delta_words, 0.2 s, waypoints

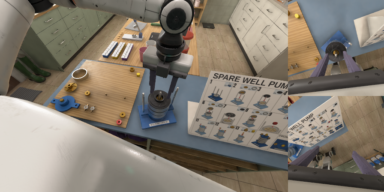R 481 156 40, 0 100 0, 62 0 -78, 128. L 64 341 262, 0 100 0, 92 0 -39, 56. Base. Head 23 54. Camera 1358, 0 81 58, 100 0 0

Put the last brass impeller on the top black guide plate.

R right 0 L left 4 up 31 away 2 tipaway 0 B500500500 E500500
